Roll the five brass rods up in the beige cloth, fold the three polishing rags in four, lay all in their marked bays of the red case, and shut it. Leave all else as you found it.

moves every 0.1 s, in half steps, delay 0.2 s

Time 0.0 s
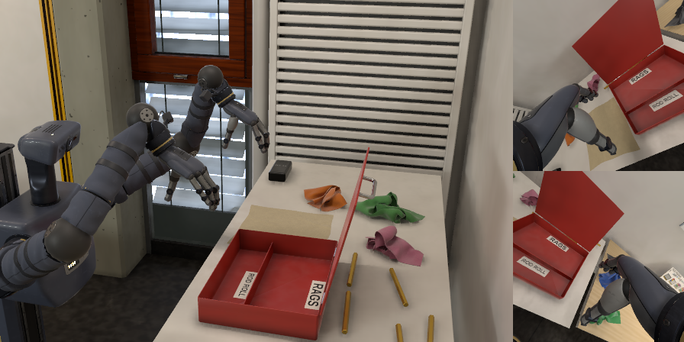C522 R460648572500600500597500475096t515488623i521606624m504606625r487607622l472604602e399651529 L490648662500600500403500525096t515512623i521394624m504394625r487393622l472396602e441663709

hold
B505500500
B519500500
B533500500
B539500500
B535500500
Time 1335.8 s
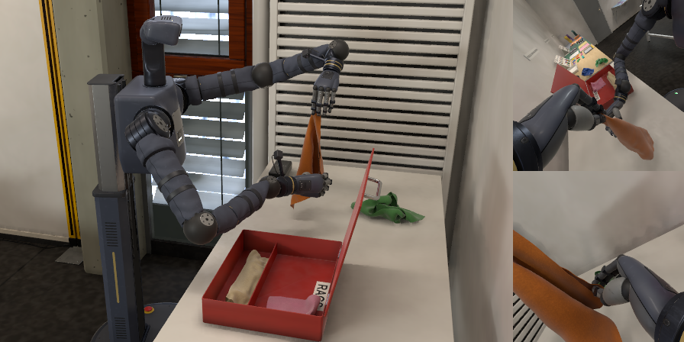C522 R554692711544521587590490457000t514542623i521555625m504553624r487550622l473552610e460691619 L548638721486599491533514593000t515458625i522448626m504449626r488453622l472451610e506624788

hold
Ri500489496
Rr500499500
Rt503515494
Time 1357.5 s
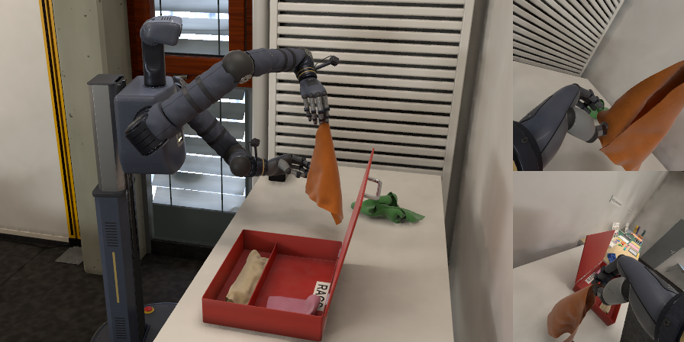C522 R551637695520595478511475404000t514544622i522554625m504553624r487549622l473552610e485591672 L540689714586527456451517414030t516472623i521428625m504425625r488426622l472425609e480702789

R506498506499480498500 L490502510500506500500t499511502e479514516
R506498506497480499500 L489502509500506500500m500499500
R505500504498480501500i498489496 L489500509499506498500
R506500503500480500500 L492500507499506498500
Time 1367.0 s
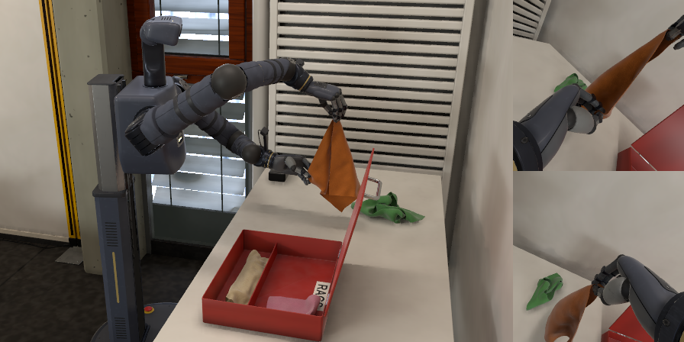C522 R562637704534594508590469470000t514544622i521554625m505553625r487548622l472551610e480594639 L542688706548524416413499450000t514452620i522443625m504446624r488448622l473446609e480696810

Lt501506502l500501500
Lt500505502
Lt500499500i500504499m500501500
Lt501491497i500506498m500503499
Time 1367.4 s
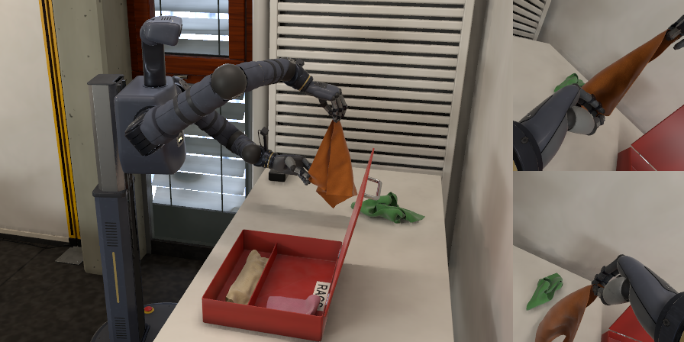C522 R562637704534594508590469470000t514544622i521554625m505553625r487548622l472551610e480594639 L542688706548524416413499450000t515458623i521444625m504445624r488449622l473447609e480696810

Lt502484494i499509497m500504499
Li499509496m501504498
Lt502485494
Ll500501500
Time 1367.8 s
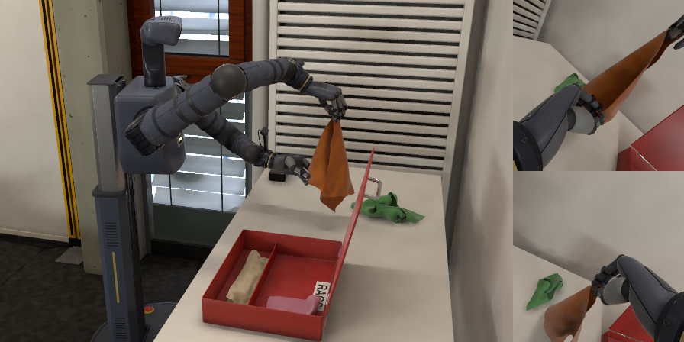C522 R562637704534594508590469470000t514544622i521554625m505553625r487548622l472551610e480594639 L542688706548524416413499450000t515457623i521445625m504446625r488449622l473447609e480696810

hold
hold
hold
hold
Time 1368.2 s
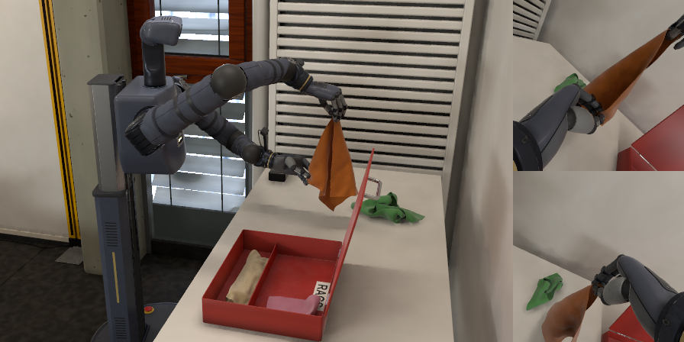C522 R562637704534594508590469470000t514544622i521554625m505553625r487548622l472551610e480594639 L542688706548524416413499450000t515456623i521445625m505446624r488449622l473448609e480696810

hold
hold
hold
hold
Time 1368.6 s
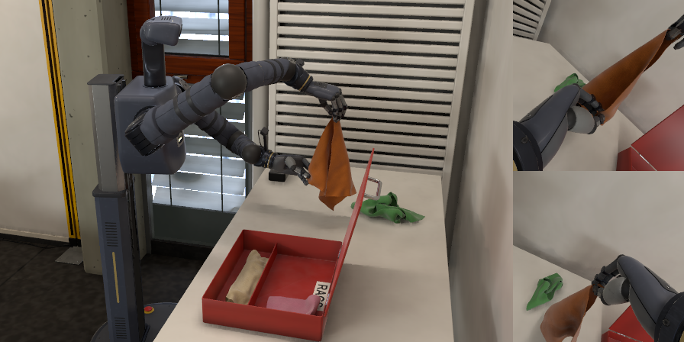C522 R562637704534594508590469470000t514544622i521554625m505553625r487548622l472551610e480594639 L542688706548524416413499450000t515456623i521445625m505446624r488449622l473448609e480696810

hold
hold
hold
hold
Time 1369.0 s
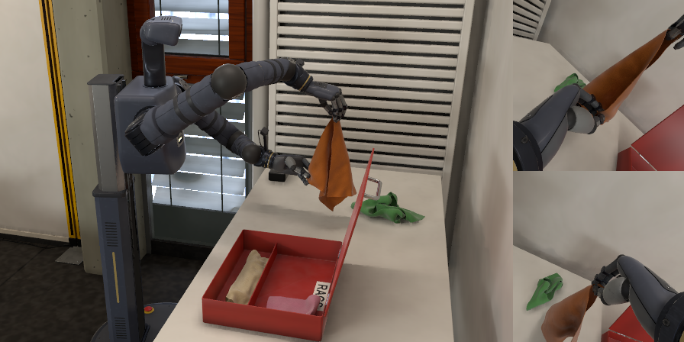C522 R562637704534594508590469470000t514544622i521554625m505553625r487548622l472551610e480594639 L542688706548524416413499450000t515456623i521445625m505446624r488449622l473448609e480696810

hold
hold
hold
hold
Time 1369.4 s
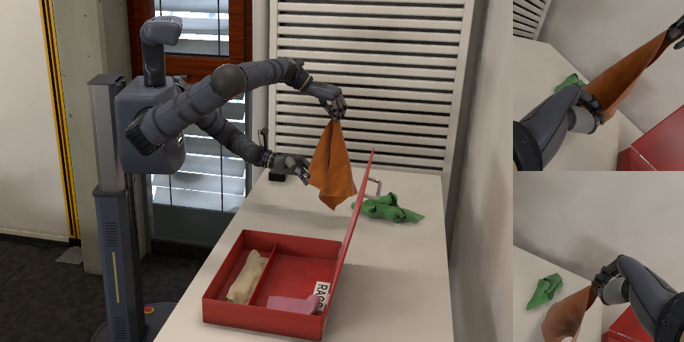C522 R562637704534594508590469470000t514544622i521554625m505553625r487548622l472551610e480594639 L542688706548524416413499450000t515456623i521445625m505446624r488449622l473448609e480696810

hold
hold
hold
hold
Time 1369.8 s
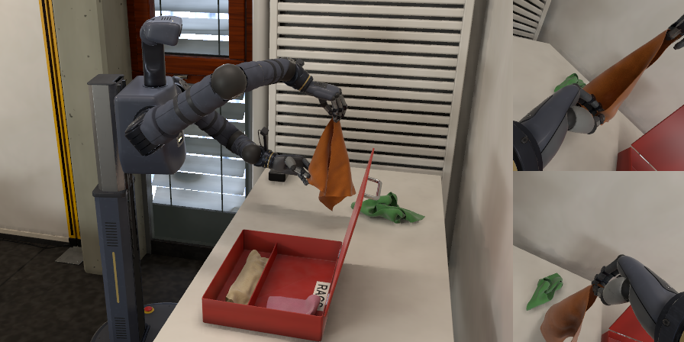C522 R562637704534594508590469470000t514544622i521554625m505553625r487548622l472551610e480594639 L542688706548524416413499450000t515456623i521445625m505446624r488449622l473448609e480696810

hold
hold
hold
hold
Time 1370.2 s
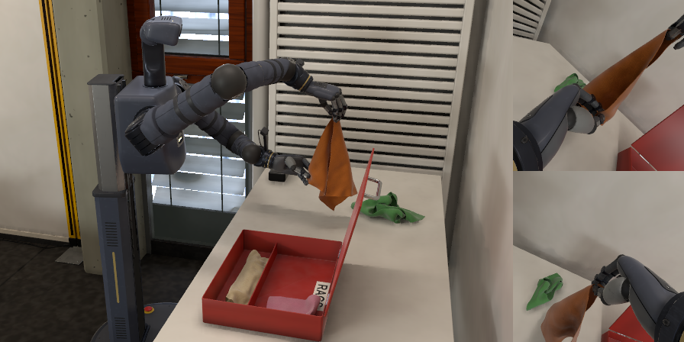C522 R562637704534594508590469470000t514544622i521554625m505553625r487548622l472551610e480594639 L542688706548524416413499450000t515456623i521445625m505446624r488449622l473448609e480696810

hold
hold
hold
hold
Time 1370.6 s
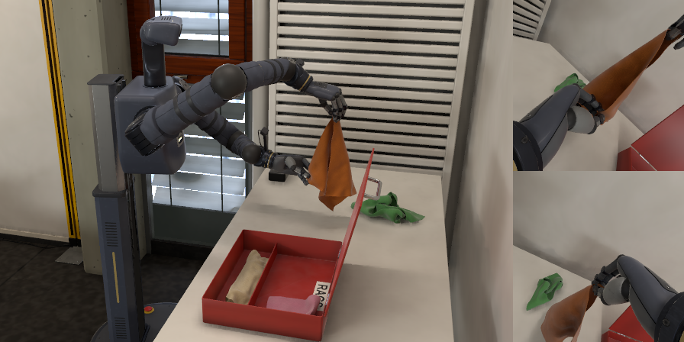C522 R562637704534594508590469470000t514544622i521554625m505553625r487548622l472551610e480594639 L542688706548524416413499450000t515456623i521445625m505446624r488449622l473448609e480696810

hold
hold
hold
hold
hold
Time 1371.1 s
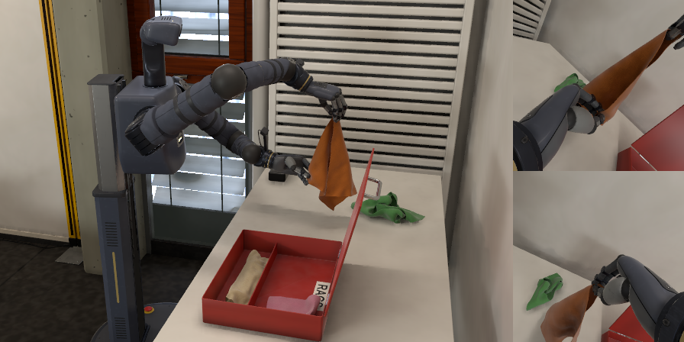C522 R562637704534594508590469470000t514544622i521554625m505553625r487548622l472551610e480594639 L542688706548524416413499450000t515456623i521445624m505446624r488449622l473448609e480696810

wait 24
L501498502502500499500
R495496496e495492499 L499496510506502499500
R492494493500498500500 L498492520509506500500
R485492490501496502500 L497486532513510499500
R480490489499496503500 L499484538519514496500
R480490489499496503500 L498482540521514497500e508446558
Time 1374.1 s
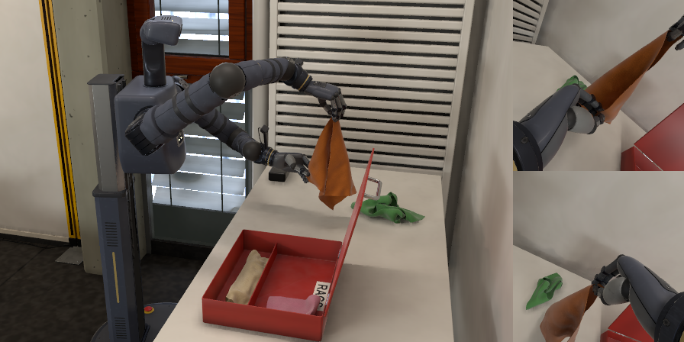C522 R561636703534594508591470471000t514544622i521554625m505553625r487548622l472551610e479593638 L542687709546528416412502453000t515456623i521445625m505446624r488449622l473448609e480693813

R480494489501496502500 L498482540521514497500
R479496487501496502500 L500482539521516497500
R480498489501496502500 L500482539521516497500
R480500489499496503500 L501480538521514497500
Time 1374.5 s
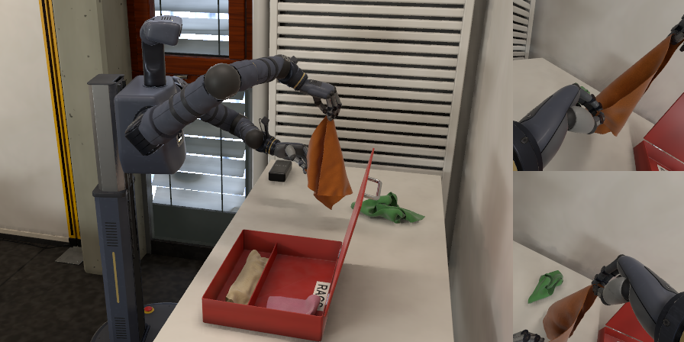C522 R556634701532594510592471474000t514544622i521554625m505553625r487548622l472551610e476592633 L541684718538540417407511464000t515456622i521445625m505446624r488449622l473448609e481683825

R478504490499494503500 L500478537521514497500
R476506491 L500478537522514499500
R476508491501496502500 L500480537522514499500
R477510492502496503500e486500483 L502480536521514497500e489440534
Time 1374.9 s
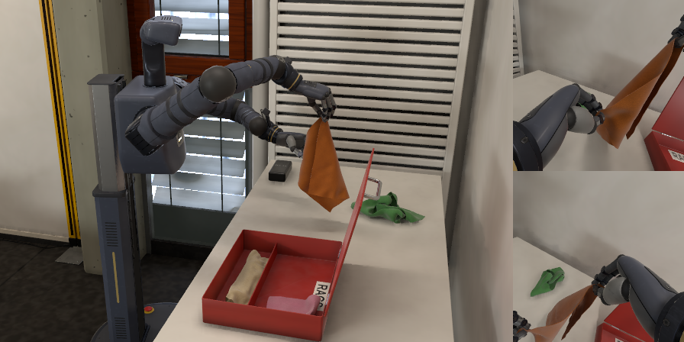C522 R551635698530595511593473477000t514544622i521554625m505553625r487548622l472551610e473593629 L541680727530553421405519477000t515456622i521445625m505446624r488449622l473448609e480671835

R478512494500496504500 L501480534521514497500
R476514495499496503500 L502478531521514497500
R476516498501496502500 L501480530521516497500
R477520497501496502500 L502480529521516497500
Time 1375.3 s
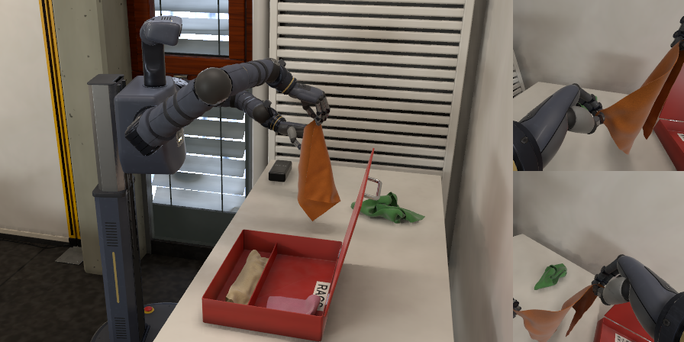C522 R546637697528595512595475480000t514544622i521554625m505553625r487548622l472551610e471593625 L541676735523565428403523490000t515456622i521445625m505446624r488449622l473448609e478658842

R477524497499496503500 L502480529521514497500
R477526500499496503500 L501480527521514497500
R475530501501494502500 L501482527522514499500
R476532502501494502500 L502482524522514499500
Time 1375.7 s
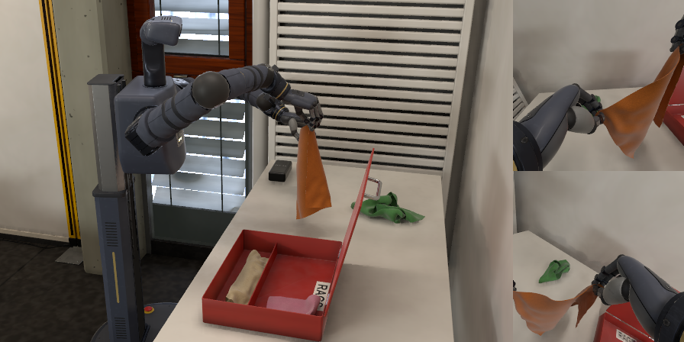C522 R541642696527596513595476483000t514544622i521554625m505553625r487548622l472551610e469595622 L541673742517576437404526505000t515456622i521445625m505446624r488449622l473448609e475649847

R476532502501496502500e497504495 L503482521521514497500
R477532504499496503500 L502484520521514497500
R476532507499496503500 L500484521521514497500
R477534508501496502500 L500484521521514497500
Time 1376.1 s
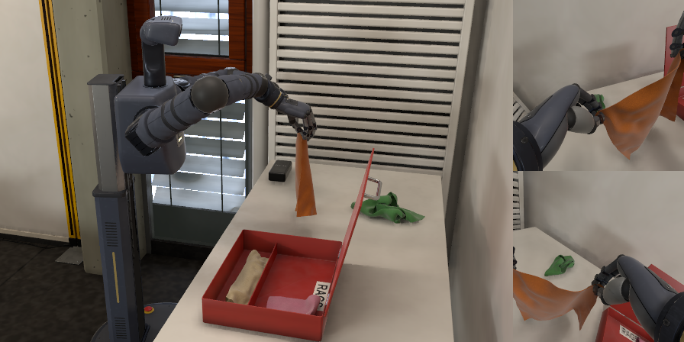C522 R536649697525596514596477486000t514544622i521554625m505553625r487548622l472551610e469597619 L541669747512585449405526520000t515456622i521445625m505446624r488449622l473448609e474642848

R477536508501496502500 L501484518521514497500
R477538508501496502500 L502484515521514497500e502472496
R475538509499496503500 L501486513520514498500e504478495
R480532509499496503500 L500488512518512499500e506486494
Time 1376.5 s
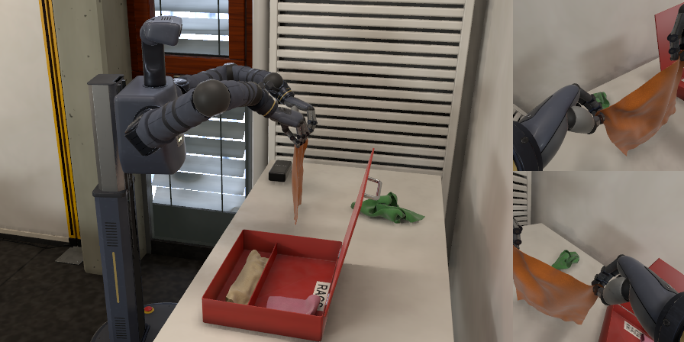C522 R531657699523596515597478489000t513544622i521554625m505553625r487548622l472551610e470599618 L542666752510592462409523534000t515456622i521445625m505446624r488449622l473448609e474637848

R486522508 L500492507513508499500
R493512504
R498504501
hold
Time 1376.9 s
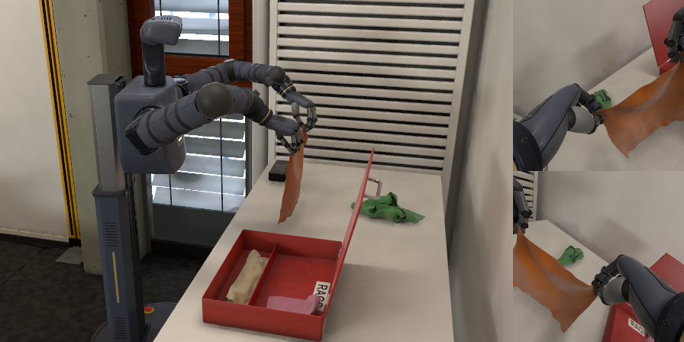C522 R527663701522596516597479491000t513544622i521554625m505553625r487548622l472551610e472601619 L542664755508596472412520543000t515456622i521445625m505446624r488449622l473448609e474633847

hold
hold
hold
hold
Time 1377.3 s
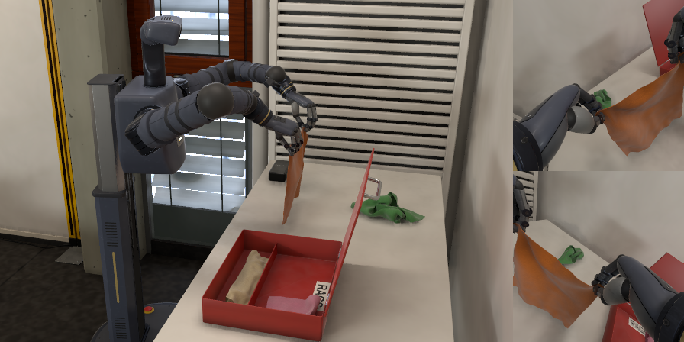C522 R527663701522596516597479491000t513544622i521554625m505553625r487548622l472551610e472602619 L542664755508596472412520543000t515456622i521445625m505446624r488449622l473448609e475633847

hold
hold
hold
hold
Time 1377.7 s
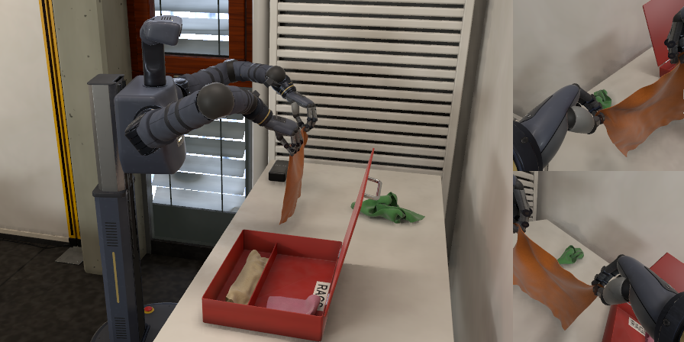C522 R527663701522596516597479491000t513544622i521554625m505553625r487548622l472551610e472602619 L542664755508596472412520543000t515456622i521445625m505446624r488449622l473448609e475633847

hold
hold
hold
hold
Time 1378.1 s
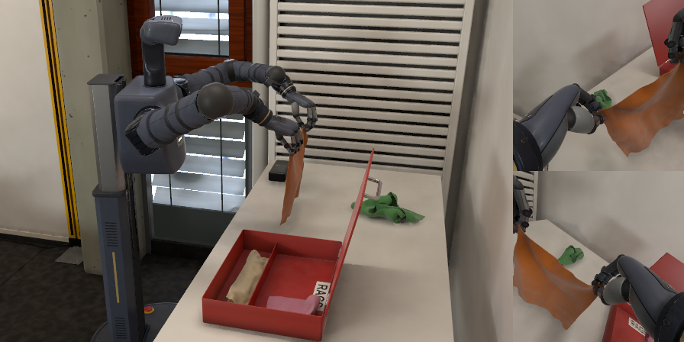C522 R527663701522596516597479491000t513544622i521554625m505553625r487548622l472551610e472602619 L542664755508596472412520543000t515456622i521445625m505446624r488449622l473448609e475633847

hold
hold
hold
hold
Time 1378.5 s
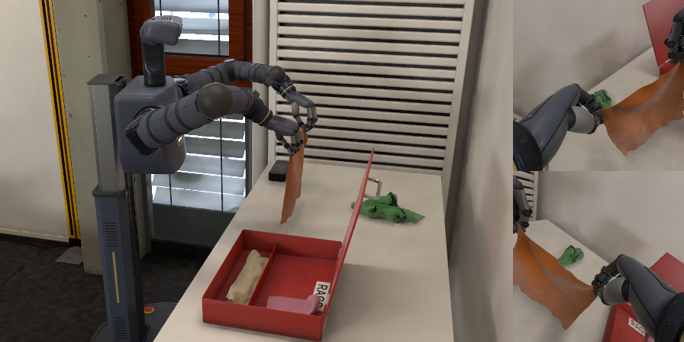C522 R527663701522596516597479491000t513544622i521554625m505553625r487548622l472551610e472602619 L542664755508596472412520543000t515456622i521445625m505446624r488449622l473448609e475633847

hold
hold
hold
hold
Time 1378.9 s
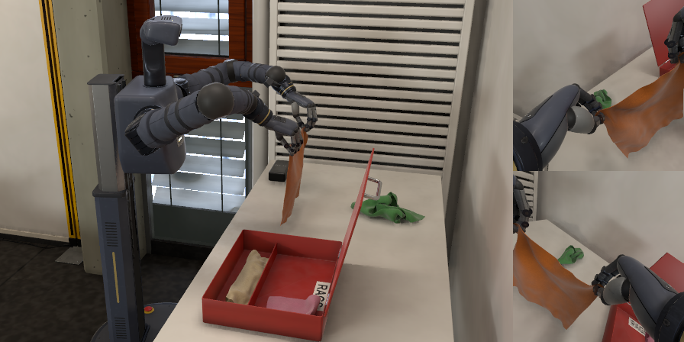C522 R527663701522596516597479491000t513544622i521554625m505553625r487548622l472551610e472602619 L542664755508596472412520543000t515456622i521445625m505446624r488449622l473448609e475633847

hold
hold
hold
hold
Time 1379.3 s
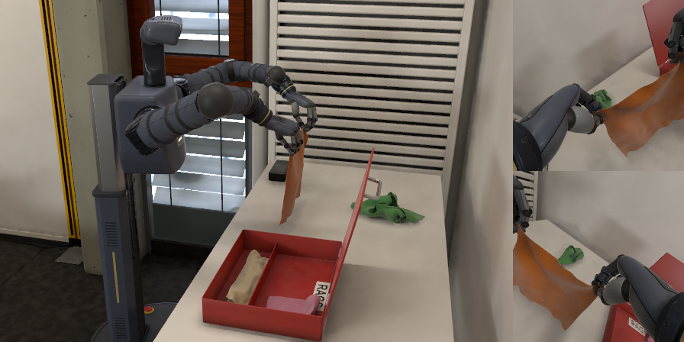C522 R527663701522596516597479491000t513544622i521554625m505553625r487548622l472551610e472602619 L542664755508596472412520543000t515456622i521445625m505446624r488449622l473448609e475633847

hold
hold
hold
hold
hold
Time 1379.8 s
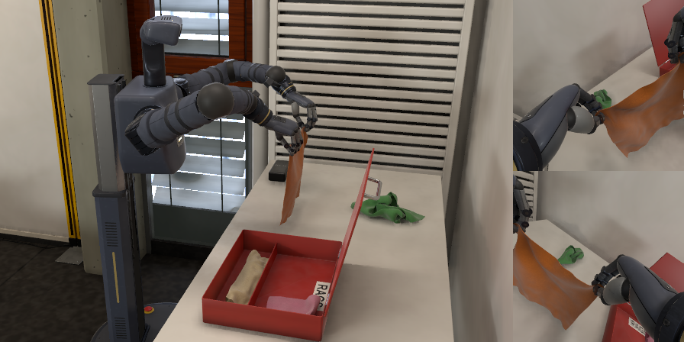C522 R527663701522596516597479491000t513544622i521554625m505553625r487548622l472551610e472602619 L542664755508596472412520543000t515456622i521445625m505446624r488449622l473448609e475633847

hold
hold
hold
hold
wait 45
